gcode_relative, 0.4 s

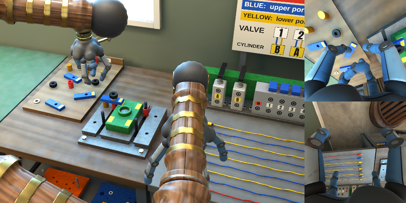R 620 -162 223, 0 0 -100, 0 100 0, 195, tips 0 -110 179, 109 0 179, 0 109 179, -109 0 179. L 495 522 124, 0 -1 -100, 89 -45 0, 0, tips 0 45 179, 30 0 179, 0 26 113, -30 0 179. Base. Camera 328 -757 952, 25 75 -61, 94 -34 -3

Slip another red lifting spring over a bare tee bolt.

T1 G91 G1 X0.0 Y0.4 Z0.0
T2 G91 G1 X-56.7 Y75.6 Z-17.4 A0.4 B-0.1 C4.0 S0.0
